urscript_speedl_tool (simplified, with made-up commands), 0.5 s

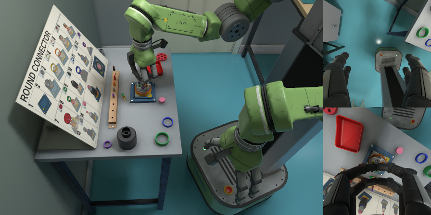R -40 664 609, 0 100 0, 54 0 -84, 0, tips 18 -6 131, 18 6 131, -18 6 131, -18 -6 130. L 185 573 235, 0 100 0, -40 0 92, 126, tips 18 74 147, 18 -74 147, -18 -74 147, -18 74 147. Base. Camera 749, 3 81 58, 100 -4 0

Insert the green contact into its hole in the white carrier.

right: speedl(in_tool([-0.030, -0.006, 0.001, -0.01, 0.18, 0.21]), a=5)
right: rq_move(171)
right: set_thumb([0.000, -0.051, 0.004])
right: set_index([0.000, 0.057, 0.004])
right: set_middle([0.000, 0.055, 0.004])
right: set_ring([0.000, -0.054, 0.003])
left: speedl(in_tool([0.000, 0.000, 0.000, 0.00, 0.00, 0.00]), a=5)
left: rq_move(0)
left: set_thumb([0.000, 0.000, 0.000])
left: set_index([0.000, 0.000, 0.000])
left: set_middle([0.000, 0.000, 0.000])
left: set_ring([0.000, 0.000, 0.000])
set_base([0.000, 0.000, 0.000])
